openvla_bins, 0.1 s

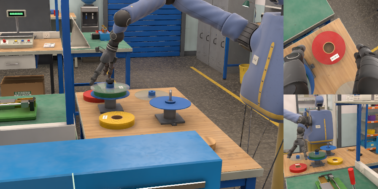R -232 -95 2151, -38 82 42, 36 -28 89, 152, tips 0 -92 177, 15 90 178, -15 90 178. Camera 676, 1 -95 -30

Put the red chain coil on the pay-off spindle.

127 138 132 128 129 128 255 128 128 128 128 128 128 128 128 128
